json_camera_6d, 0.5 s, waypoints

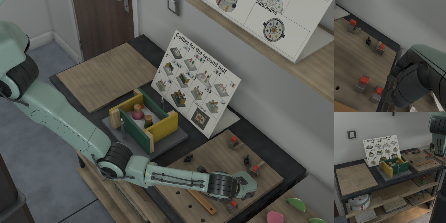R 240 295 1528, -3 62 78, 81 -44 38, 10, tips 19 35 148, 21 77 150, 8 53 90, -13 48 80. Camera 1434, 0 -69 -73
{"arm": {"position": [0.240, 0.295, 1.528], "rotation": [-0.583, -0.647, 0.492, 0.812, -0.444, 0.379], "gripper": 0.010, "thumb": [0.019, 0.035, 0.148], "index": [0.021, 0.077, 0.150], "middle": [0.008, 0.053, 0.090], "ring": [-0.013, 0.048, 0.080]}}

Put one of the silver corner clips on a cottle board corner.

{"arm": {"position": [0.240, 0.322, 1.557], "rotation": [-0.597, -0.639, 0.485, 0.802, -0.454, 0.388], "gripper": 0.011, "thumb": [0.020, 0.036, 0.149], "index": [0.020, 0.077, 0.150], "middle": [0.008, 0.052, 0.090], "ring": [-0.013, 0.048, 0.080]}}
